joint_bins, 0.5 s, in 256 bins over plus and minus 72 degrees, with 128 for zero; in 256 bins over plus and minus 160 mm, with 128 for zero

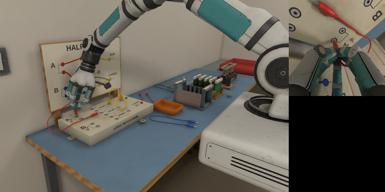R joints -1 50 76 27 51 -87, 735 106 90, 10 35 -93, 29 88 37, 8, tips 0 -8 146, 7 1 144, 7 12 149, -7 11 149, -8 1 144. Torso joints 714. Base. Camera 24 591 440, 56 -75 -35, -80 -61 1

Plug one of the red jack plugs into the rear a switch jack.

128 129 128 129 127 127 0 128 128 128 128 128 128 128 128 128 128 128 128 128 128 128 128 128 128 128
